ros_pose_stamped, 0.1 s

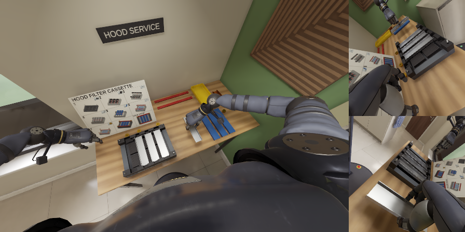R 387 -224 99, 1 0 -100, -7 100 0, 25, tips 15 18 124, 14 72 126, 6 44 63, -10 41 57, -22 42 51. L 438 329 138, 0 0 -100, -7 100 0, 40, tips 15 -9 124, 15 -84 126, 6 -44 74, -10 -40 66, -21 -39 60. Base. Head -18 58. Camera 116 -21 748, 50 -16 -85, -31 -95 0
right_pose: {position: {x: 0.3866, y: -0.2240, z: 0.0992}, orientation: {x: -0.035, y: 0.999, z: -0.002, w: 0.003}}
right_gripper: {position: 0.0246}
right_thumb: {thumb_x: 0.0152, thumb_y: 0.0184, thumb_z: 0.1243}
right_index: {index_x: 0.0145, index_y: 0.0725, index_z: 0.1256}
right_middle: {middle_x: 0.0064, middle_y: 0.0437, middle_z: 0.0633}
right_ring: {ring_x: -0.0098, ring_y: 0.0413, ring_z: 0.0570}
right_little: {little_x: -0.0218, little_y: 0.0415, little_z: 0.0514}
left_pose: {position: {x: 0.4384, y: 0.3288, z: 0.1376}, orientation: {x: -0.037, y: 0.999, z: 0.000, w: 0.001}}
left_gripper: {position: 0.0397}
left_thumb: {thumb_x: 0.0151, thumb_y: -0.0092, thumb_z: 0.1243}
left_index: {index_x: 0.0148, index_y: -0.0840, index_z: 0.1257}
left_middle: {middle_x: 0.0062, middle_y: -0.0437, middle_z: 0.0738}
left_ring: {ring_x: -0.0096, ring_y: -0.0400, ring_z: 0.0662}
left_little: {little_x: -0.0210, little_y: -0.0390, little_z: 0.0596}
base: {forward: 0.0000, left: 0.0000, turn_left: 0.000}
head: {pan: -0.315, tilt: 1.013}

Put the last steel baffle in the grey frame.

right_pose: {position: {x: 0.3826, y: -0.1689, z: 0.1041}, orientation: {x: -0.036, y: 0.999, z: 0.001, w: 0.003}}
right_gripper: {position: 0.0095}
right_thumb: {thumb_x: 0.0160, thumb_y: 0.0306, thumb_z: 0.1224}
right_index: {index_x: 0.0160, index_y: 0.0603, index_z: 0.1234}
right_middle: {middle_x: 0.0064, middle_y: 0.0445, middle_z: 0.0626}
right_ring: {ring_x: -0.0098, ring_y: 0.0420, ring_z: 0.0558}
right_little: {little_x: -0.0215, little_y: 0.0416, little_z: 0.0513}
left_pose: {position: {x: 0.4383, y: 0.3290, z: 0.1372}, orientation: {x: -0.037, y: 0.999, z: 0.000, w: 0.001}}
left_gripper: {position: 0.0395}
left_thumb: {thumb_x: 0.0150, thumb_y: -0.0089, thumb_z: 0.1243}
left_index: {index_x: 0.0148, index_y: -0.0842, index_z: 0.1257}
left_middle: {middle_x: 0.0063, middle_y: -0.0435, middle_z: 0.0734}
left_ring: {ring_x: -0.0097, ring_y: -0.0400, ring_z: 0.0658}
left_little: {little_x: -0.0210, little_y: -0.0386, little_z: 0.0600}
head: {pan: -0.318, tilt: 1.011}
